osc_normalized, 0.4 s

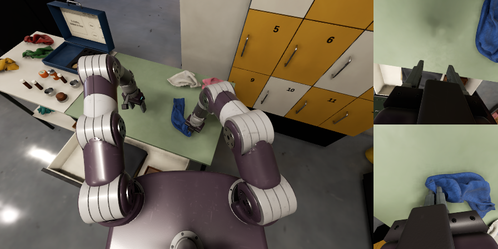R 475 -27 146, 11 17 -98, 49 84 21, 8. L 544 264 275, 1 0 -100, -35 -94 0, 60. Base. Head 0 60. Camera 9 0 1024, 50 0 -87, 0 -100 0

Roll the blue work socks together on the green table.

[0.049, 0.066, 0.215, -0.215, 0.143, -0.066, 0.85, 0.005, 0.000, -0.003, 0.000, 0.000, 0.000, -0.28, 0.000, 0.000, 0.000, 0.000, 0.000]
